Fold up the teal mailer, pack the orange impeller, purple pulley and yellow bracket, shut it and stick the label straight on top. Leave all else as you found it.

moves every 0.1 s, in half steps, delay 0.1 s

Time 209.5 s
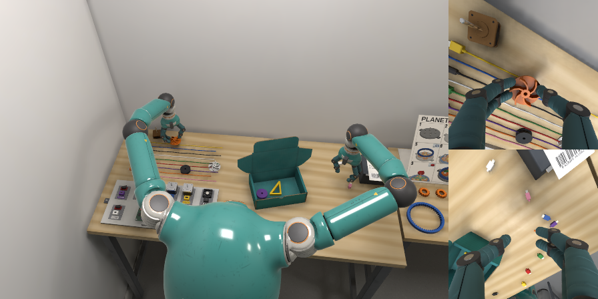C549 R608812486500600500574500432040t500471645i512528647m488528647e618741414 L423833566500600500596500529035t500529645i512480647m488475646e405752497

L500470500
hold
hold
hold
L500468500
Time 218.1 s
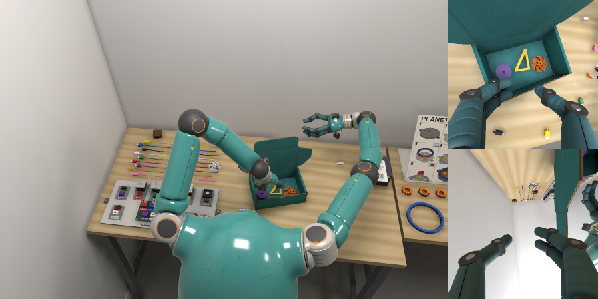C549 R575788531404524516483498402036t500473646i512526647m488526646e608768451 L533815476526591533595481476036t500527646i512474646m488474646e464710462

B485466524
B484464525
B484463526
B483462526
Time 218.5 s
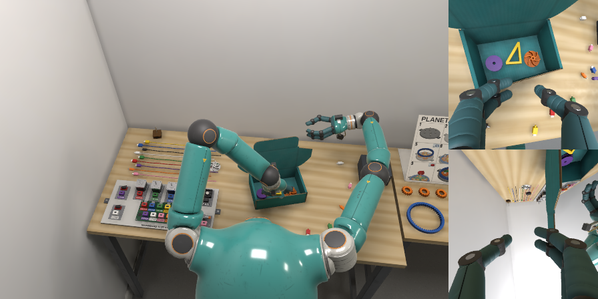C549 R578788527403524509490498401036t500473646i512526647m488526646e616768450 L540815469524591535597481483036t500527646i512474646m488474646e472710450

B483462526
B483462526
B483462526
B483462526
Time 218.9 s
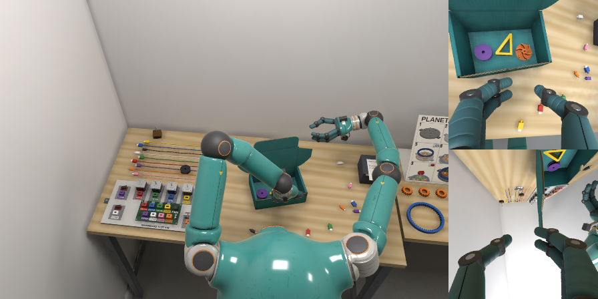C549 R582788523403524500499498400036t500473646i512526647m488526646e629768449 L550815462521591537598481492036t500527646i512474646m488474646e485710435

B484463526
B485465524
B485467523
B486470521
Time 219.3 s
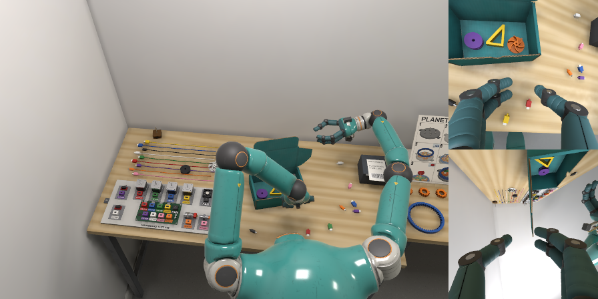C549 R586788519403524493507498400036t500473646i512526647m488526646e638768449 L558815456518591538598481499036t500527646i512474646m488474646e496710425

B487472520
B489475518
B490478515
B491481513
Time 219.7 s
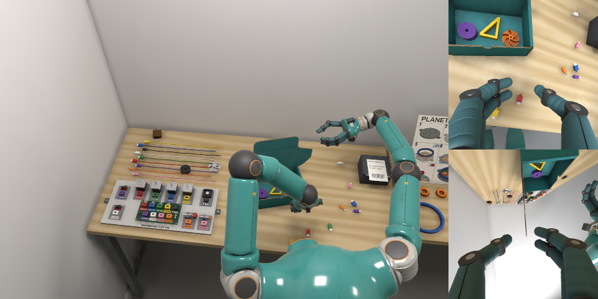C549 R588788517404524488512498401036t500473646i512526647m488526646e644768450 L564815452516591539598481504036t500527646i512474646m488474646e504710417

B493485511
B495488508
B496492505
hold
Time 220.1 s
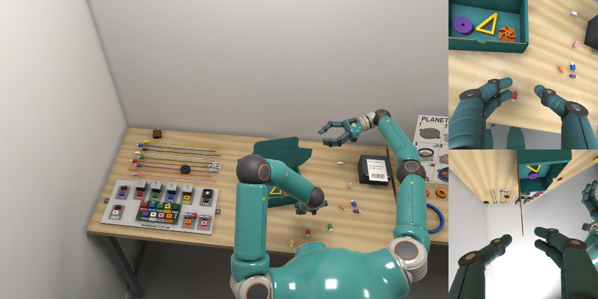C549 R590788516404524485515498401036t500473646i512526647m488526646e648768450 L568815450515591540598481507036t500527646i512474646m488474646e508710414

hold
hold
hold
hold
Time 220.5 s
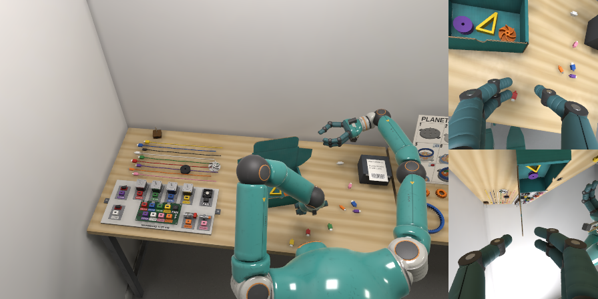C549 R589788516404524485515498401036t500473646i512526647m488526646e648768450 L567815450515591539598481507036t500527646i512474646m488474646e508710414

hold
hold
hold
R465500497503500500500 L472504516
R430500493506500501500 L441508532
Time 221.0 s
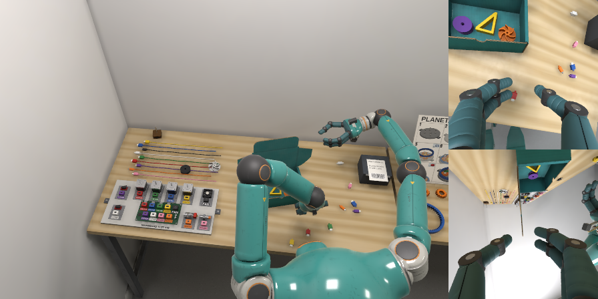C549 R589788516404524485515498401036t500473646i512526647m488526646e648768450 L567815451515591540598481507036t500527646i512474646m488474646e506710414

R415500494506500501500 L423510541
R424502495504500499500 L417510546
R456502495 L415510547e412526506
R489500498 L416510548e410530503
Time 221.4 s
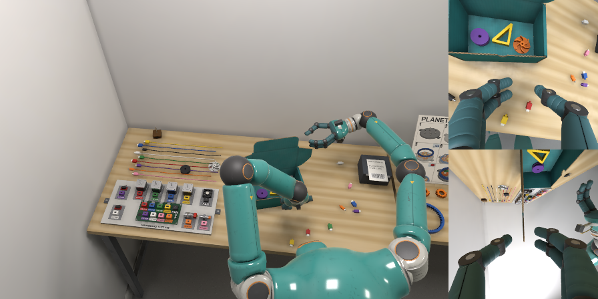C549 R573788515404524486515502401036t500473646i512526647m488526646e646767450 L552817458515591539598481507036t500527646i512474646m488474646e494712416

L416510548500500500500
L415510547e418536494
L415510547
L417510546
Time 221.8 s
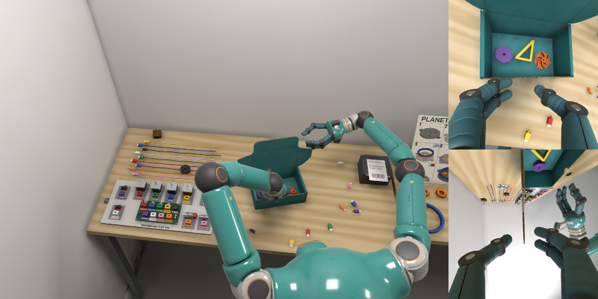C549 R572788514404524486515502401036t500473646i512526647m488526646e646767450 L533820469515591539598481507036t500527646i512474646m488474646e476720415

R500498500501500502500 L427508543e438536487
L438508534e444538489
L463504521500500500500
hold
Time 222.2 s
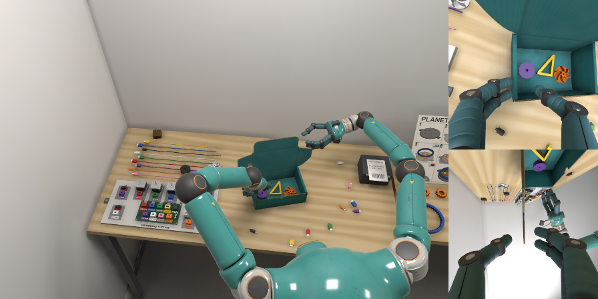C549 R572788514404524486515502401036t500473646i512526647m488526646e647767451 L515822478515591539598481507036t500527646i512474646m488474646e461728413

hold
L502502499
R497502500t500505500i500496500m500496500 L500504500t500495500i500503500m500504500
R483502498i500490500m500490500 L500518497i500504500
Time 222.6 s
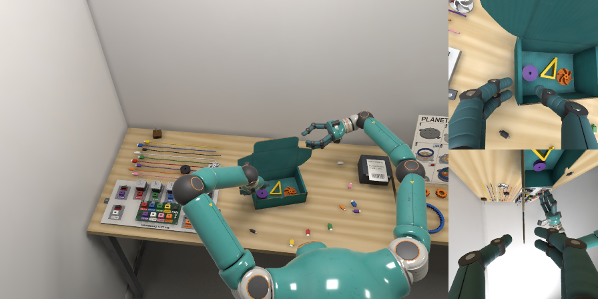C549 R572788514404524486515502401036t500473646i512526647m488526646e647767451 L515822478515591539598481507036t500527646i512474646m488474646e461728413

R471500495499500498500t500505500i500495500 L500536497t500495500m500504500
R464500495t500505500i500495500m500495500 L500544497t500495500i500504500m500504500
R464500495t500505500i500495500m500495500 L502542499t500495500i500504500m500504500
R464500495498500501500t500505500m500495500 L500540500t500495500i500504500m500504500
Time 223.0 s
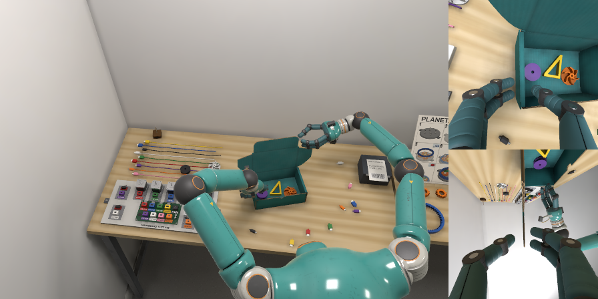C549 R566788513404525486515502401022t500479646i512519647m488518646e645767451 L515830478515591539598481507025t500521646i512479646m488479646e462732416

R465498494t500505500i500495500 L500536500t500495500i500504500m500504500
R466498495t500505500i500495500m500495500 L500522500t500495500i500504500m500504500
R472498496t500505500i500495500m500495500 Lt500495500i500504500m500504500
R483500498t500505500i500495500m500495500 L500500500502500499500t500495500i500504500m500504500
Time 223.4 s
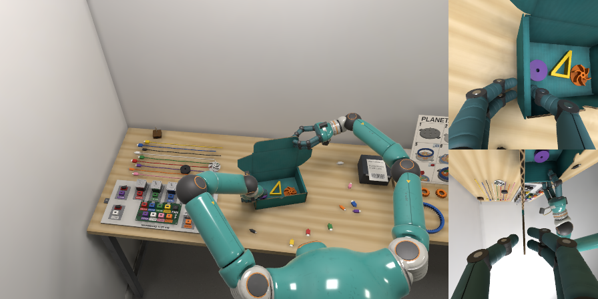C549 R558788512404524486515501401011t500485646i512513647m488512647e642767452 L515836478515591539598481507014t500515646i512483646m488484646e462736418

Rt500505500i500495500m500495500 Lt500495500i500504500m500504500
Rt500505500i500495500m500495500 Lt500495500i500504501m500504501
R500502500503500500500t500505500i500495500m500495500 Lt500500499i500504500m500499500
R501502492520500503500t500503499i500498499m500498499e521492492 Lt500496498i500502499m500503499
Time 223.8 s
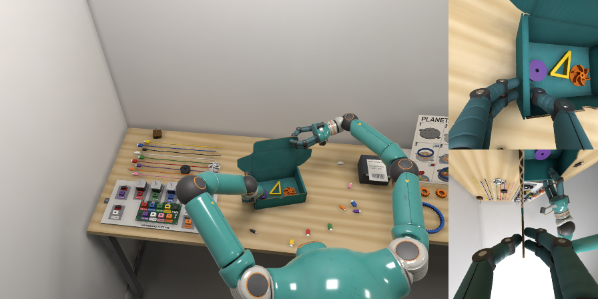C549 R557788512404524486515502401001t500490646i512508647m488508647e642767452 L515836478515591540598481507008t500511646i512486647m488486647e462736418

R502504486539500505500t500509496i500494497m500494497 Lt500490495i500506497m500507497
R503504480548500507500t500514492i500489494m500490495 Lt500483492i500510495m500512495
R503506480549500508500t500516491i500486493m500490495 Lt500483492i500511495m500512495
R504506482549500508500i500485493m500490495
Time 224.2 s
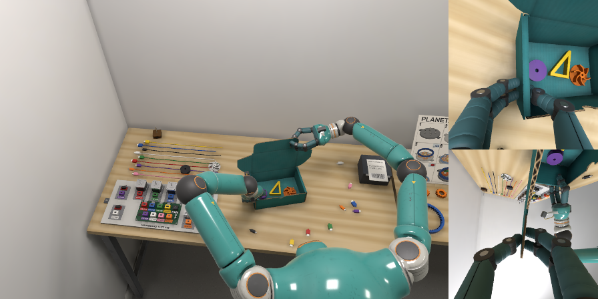C549 R557788509403523493514530406000t500492645i512509647m488505646e651767448 L515836478515591540598481507005t500510645i512488646m488487646e462736418

R505508484549500508500t500516492m500491496 L500498500
R506512481549500508500 Li500511496
R506514481549500508500i500484493m500493497 Lt500485493
R506516481549500508500
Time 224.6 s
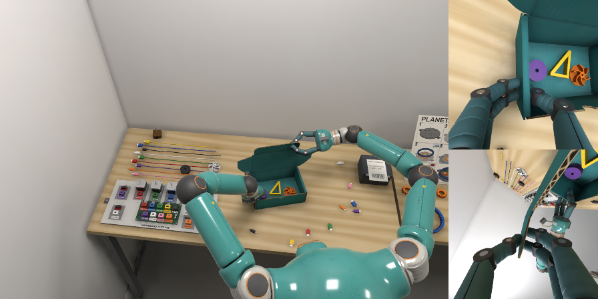C549 R558789505402519500512562423000t500491645i512510647m488503645e660772444 L515836478515591540598481507005t500510645i512488646m488488646e462736418

R504518482549500508500
R505520486549500508500e524536485
R504522489550500507500e518538487
R502524493550502507500e512546486
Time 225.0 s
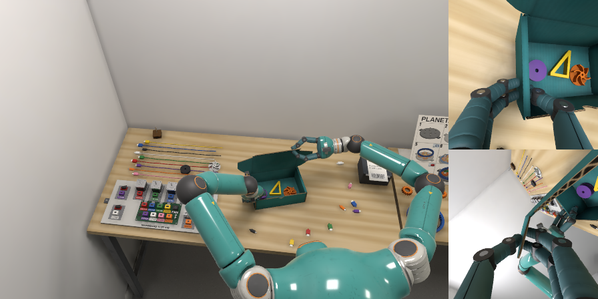C549 R558791501401512506507586450000t500491646i512509647m488503645e665779441 L515836478515591539598481507005t500510645i512488646m488488646e462736418

R503522498549502508500e505552486
R502522499549500508500e500554487
R503524500549500508500e497554490
R502524503549500508500
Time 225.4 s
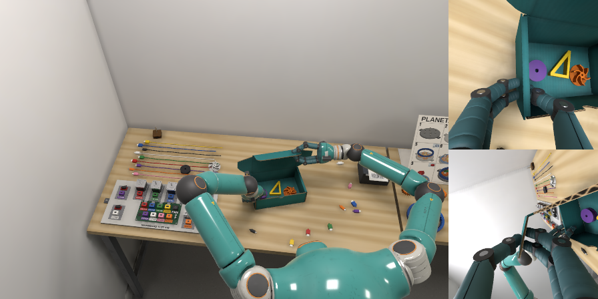C549 R558794500400504509502599485000t500491646i512508647m488503645e666790438 L515836478515591540598481507005t500510645i512488646m488488646e462736418

R500522507549500508500
R500522510549500508500
R500522510549502508500
R500522510550502510500
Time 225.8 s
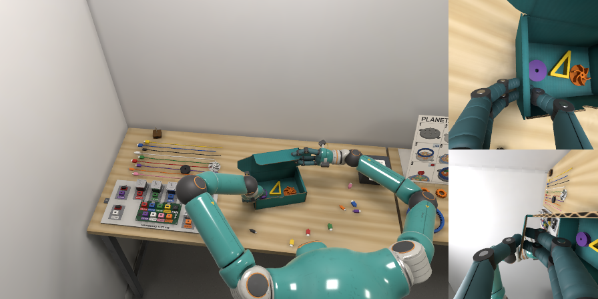C549 R558798500400495509497598521000t500491646i512508647m488504646e662801437 L515836478515591540598481507005t500510645i512488646m488488646e462736418

R500520510546500508500
R502514509528500504500m500494497
hold
hold
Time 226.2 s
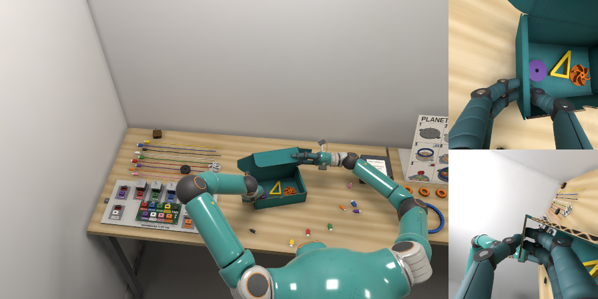C549 R558801502401489507493588546000t500491646i512508647m488504646e658807436 L515836478515591540598481507005t500510645i512488646m488488646e462736418

hold
R502496499478500497500t500509496i500493497m500497499 Lt500492497i500506498m500506498
R500488497454500492500t500499500i500500501m500499500 Lt500500501i500501500m500501500
R500484497446500491500t500498500i500502500m500501500 Lt500501500i500498500m500498500
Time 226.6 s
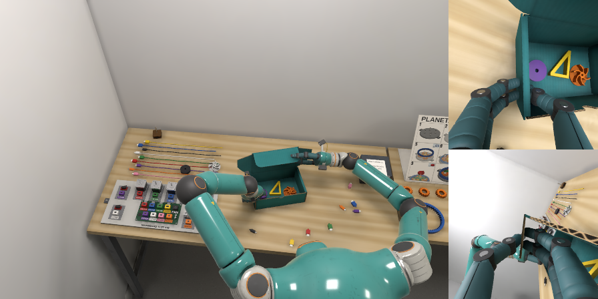C549 R558800502401491508495593536000t500491646i512508647m488505646e660803437 L515836478515591540598481507006t500510646i512488646m488487646e462736418

R500484497446500491500t500498500i500503500m500503500e524442509 Lt500502500i500497500m500497500
R500484497446500491500t500498500i500504500m500504500 Lt500503499i500496500m500496500
R499484498444500489500t500494499i500508500m500510500 Lt500510499i500492500m500492500
R498484501443500491500t500487499i500513500m500515501 Lt500515499i500488500m500489500
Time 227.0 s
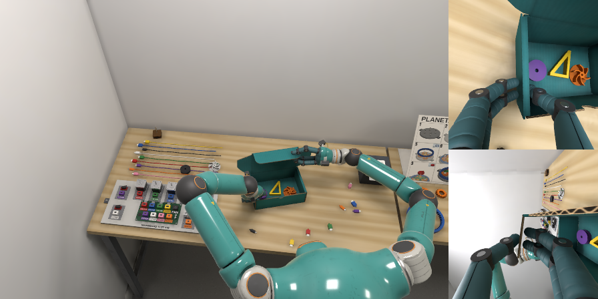C549 R558797501401501510501600495007t500486647i512511647m488507646e664791439 L515836478515591540598481507012t500513646i512484646m488484646e462736418

R504482505447500493500t500496499i500502500m500505501 L500496500t500505500i500499500m500499500
R523484508458500494500t500492499i500507500m500510501 L500472503t500506500i500496500m500496500e503478490
R544488509471500495500i500506500m500508500 L498444504500504500500i500498500m500498500
R556492511482498496500t500496500 L489424506500518503500
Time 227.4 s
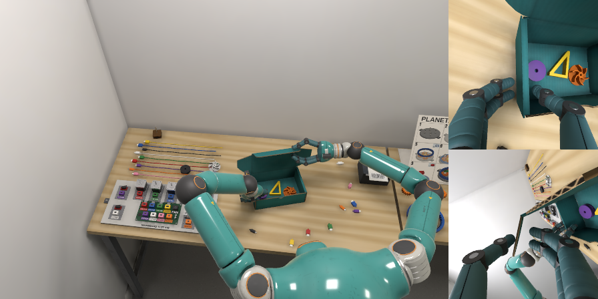C549 R562794502401509508505592460025t500477645i512519647m488518647e667781439 L515831478515591540598481506028t500523645i512478646m488478646e462732415

R556496511492498496500i500505500 L476420508499532506500
R543494510515492486500 L467426513500544507500
R530490507536486478500 L464434515502554509500
R524488509546484475500 L461438515503558510500
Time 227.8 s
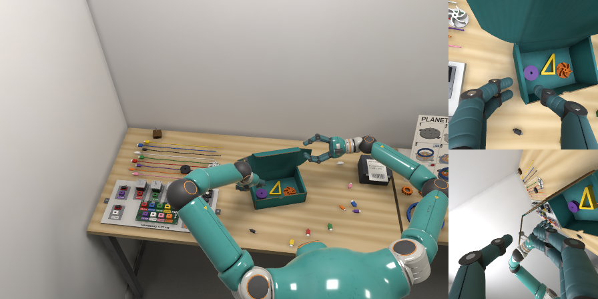C549 R572793504401515506511591459034t500474645i512525647m488525647e669778438 L511817480520591536598484486033t500526645i512475646m488475647e455729409

R524490509548482474500e493462508 L462440516503558510500
R523488508549482473500e494460505 L465440524502558509500
R523486508549482473500e497464502 L469444531500558510500
R525486506548482474500e500466500 L474448545500558510500
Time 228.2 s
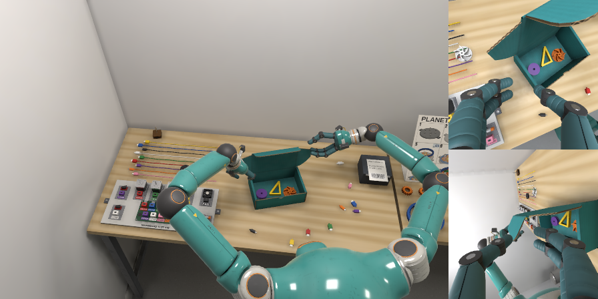C549 R578790506407536502536593501034t500474645i512525647m488525647e668768440 L502801484528593526581492442034t500526645i512475646m488475647e450733406

R525492506548482474500 L481458557502558509500
R523486508548482474500 L488464564503556508500
R520488507545480473500 L491482562506554511500
R512492509541474471500 L500512543513548510500
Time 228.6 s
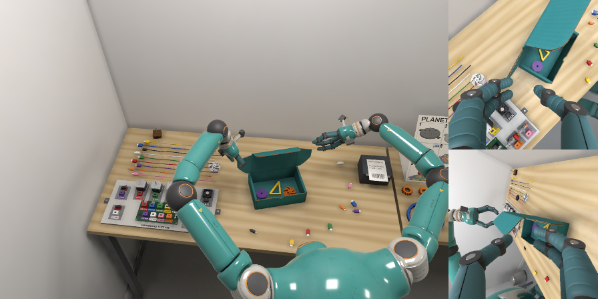C549 R583787507415553506551577539034t500474645i512525647m488525647e668762439 L498792496530594514550497413034t500526645i512475646m488475647e460739418

R504496512537470469500 L505534524516536508500
R497498512531466469500 L503528510511520504500
R492498513527462467500
R490500513525460466500
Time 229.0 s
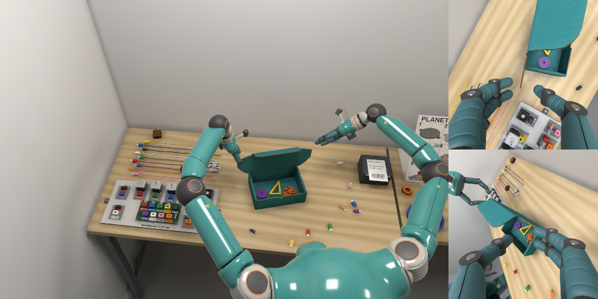C549 R584787510429570503552550569034t500474645i512525647m488525647e659758444 L498797500528595515529506404034t500526645i512475646m488475647e461742420

R487502512525460466500
R487506512526460468500
R487510510526460468500 L500500500
R487520502528460471500
